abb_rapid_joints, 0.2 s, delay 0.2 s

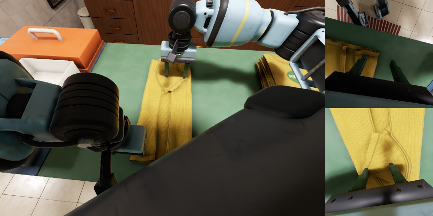R joints 113 53 -79 105 85 -95 87, 511 -275 20, -1 0 -100, 58 82 0, 58. L joints 134 12 -98 125 -84 79 -104, 322 -1 40, 0 -1 -100, 57 82 0, 65. Torso joints 327. Base. Head -30 58. Camera 199 -34 393, 46 -27 -85, -50 -87 0
T_ROB_R: MoveAbsJ [112.5,52.6,-79.2,105.4,85.3,-94.5,87.3], vmax, fine, tool0;
T_ROB_R: g_MoveTo 57.6;
T_ROB_L: MoveAbsJ [133.9,12.1,-97.8,124.8,-84.1,78.9,-103.7], vmax, fine, tool0;
T_ROB_L: g_MoveTo 65.4;
Set_torso [327.1];
Set_base [0.0,0.0,0.0];
Set_head [-30.0,57.9];

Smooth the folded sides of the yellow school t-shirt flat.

T_ROB_R: MoveAbsJ [112.5,52.6,-79.2,105.4,85.2,-94.5,87.3], vmax, fine, tool0;
T_ROB_R: g_MoveTo 57.7;
T_ROB_L: MoveAbsJ [134.2,8.3,-96.2,121.1,-82.2,79.9,-103.6], vmax, fine, tool0;
T_ROB_L: g_MoveTo 83.4;
Set_head [-29.9,57.9];
